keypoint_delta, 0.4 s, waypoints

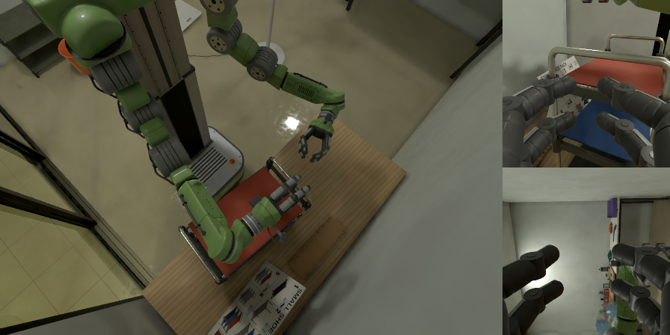R 155 746 218, 79 1 61, 0 100 -1, 45, tips 18 -31 146, 18 30 146, -18 31 147, -18 -30 146. L 235 913 389, -44 0 -90, -90 0 44, 18, tips 19 17 147, 18 -17 147, -18 -17 146, -18 17 147. Base. Camera 1303, 3 94 35, 100 -3 0

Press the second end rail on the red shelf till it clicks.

R500494500500495499500504500t500500500i500500500m500500500r500500500 L500500500503500497495500501t500500500i500500500m500500500r500500500 B500500500
